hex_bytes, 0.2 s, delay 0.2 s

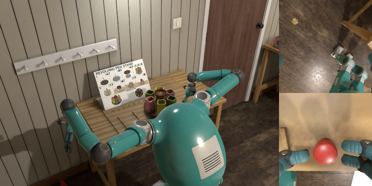R 342 1184 1630, 0 100 0, 84 0 54, 43, tips 0 -31 129, 12 29 131, -12 29 131. L -381 989 1055, 0 100 0, 32 0 95, 126, tips 0 75 145, 12 -74 147, -12 -74 147. Base. Camera 1998, -2 55 84, 100 3 0

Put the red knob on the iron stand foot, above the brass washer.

8007FF80E809808801C748008107FF8007CF8038007CC802800800800800800800000800800800800800800800800800800800800
